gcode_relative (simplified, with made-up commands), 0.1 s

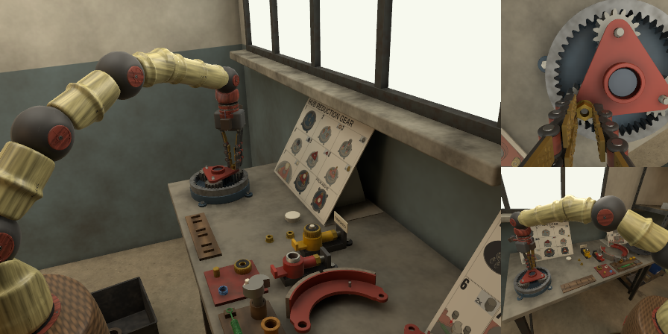R 788 240 898, 0 0 -100, -54 84 0, 18. Camera 21 -829 1432, 57 73 -39, 76 -64 -8

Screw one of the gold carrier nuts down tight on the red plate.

G91 G1 X0.0 Y0.0 Z0.0 A0.0 B0.0 C-0.1 S33.0
